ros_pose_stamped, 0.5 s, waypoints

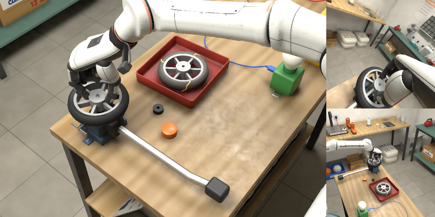R 742 153 135, -1 0 -100, 89 45 -1, 22, tips 22 37 176, 22 97 178, 9 64 89, -14 60 79, -31 60 72. Camera 171 565 878, 42 -49 -76, -77 -64 -1
pose: {position: {x: 0.7421, y: 0.1525, z: 0.1349}, orientation: {x: -0.525, y: -0.851, z: 0.002, w: 0.004}}
gripper: {position: 0.0225}
thumb: {thumb_x: 0.0217, thumb_y: 0.0369, thumb_z: 0.1763}
index: {index_x: 0.0218, index_y: 0.0972, index_z: 0.1778}
middle: {middle_x: 0.0092, middle_y: 0.0641, middle_z: 0.0890}
ring: {ring_x: -0.0144, ring_y: 0.0602, ring_z: 0.0794}
little: {little_x: -0.0313, little_y: 0.0599, little_z: 0.0723}

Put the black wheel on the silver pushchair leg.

pose: {position: {x: 0.7422, y: 0.1521, z: 0.1226}, orientation: {x: -0.525, y: -0.851, z: 0.002, w: 0.004}}
gripper: {position: 0.0074}
thumb: {thumb_x: 0.0239, thumb_y: 0.0671, thumb_z: 0.1678}
index: {index_x: 0.0259, index_y: 0.0669, index_z: 0.1685}
middle: {middle_x: 0.0093, middle_y: 0.0641, middle_z: 0.0889}
ring: {ring_x: -0.0147, ring_y: 0.0606, ring_z: 0.0790}
little: {little_x: -0.0303, little_y: 0.0589, little_z: 0.0728}
